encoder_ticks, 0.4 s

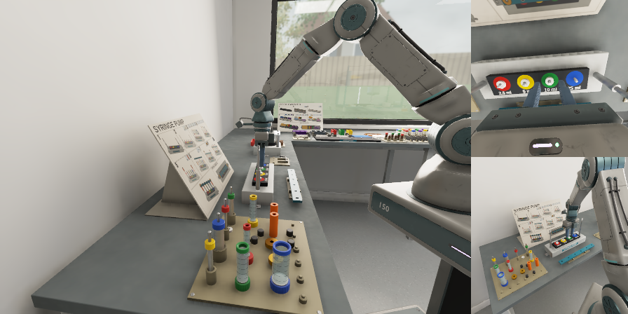R joints 40 37 -8 97 6 48 -31, 434 -384 90, -1 1 -100, -33 -94 0, 36. Torso joints 490. Camera 679 421 338, -17 -95 -26, -98 18 -1
2504,2464,1959,3147,2120,2591,1692,36,490

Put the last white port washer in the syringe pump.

2457,2373,1976,3125,2088,2700,1679,54,490
